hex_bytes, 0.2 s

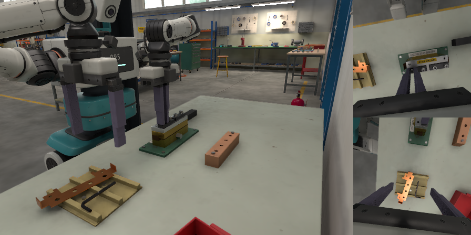R -183 198 476, 0 100 0, 86 0 -52, 128. L -50 239 678, 0 100 0, 54 0 84, 12. Base. Camera 1137, -1 33 95, 100 3 0

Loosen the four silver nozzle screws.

80080080080080080000080080B8007FA80068FFFF800800800
